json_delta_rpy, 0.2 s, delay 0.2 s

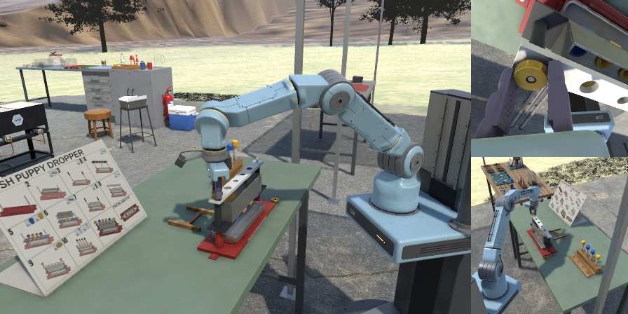R 692 110 185, 1 1 -100, 7 -100 -1, 31. Camera 799 1012 596, -17 -93 -33, -98 19 -2

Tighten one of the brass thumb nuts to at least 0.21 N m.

{"arm": {"position": {"x": 6.9, "y": 3.4, "z": -0.5}, "rotation": {"roll": -0.1, "pitch": 0.2, "yaw": 20.9}, "grip": 0.60}}
